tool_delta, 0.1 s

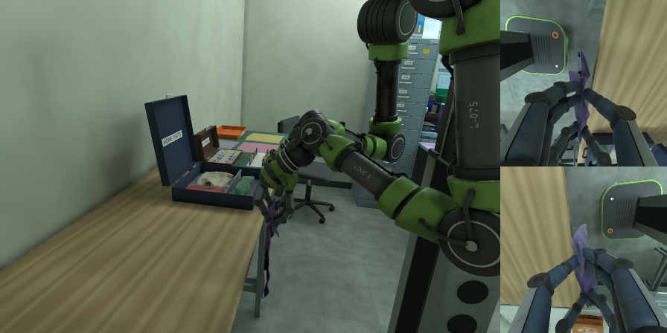R 87 366 800, -10 99 -6, 98 9 -16, 0, tips 0 -12 147, 12 5 147, -12 6 147. L 71 365 711, -8 99 9, -98 -9 15, 2, tips 0 7 146, 12 -14 147, -12 -10 147. Base. Camera 1356, 1 31 95, 100 -5 0

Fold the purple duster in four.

R502495526502500500499t500534479i500475486m500474485 L502505526497500500498t500467478i500526488m500526486 B500500500
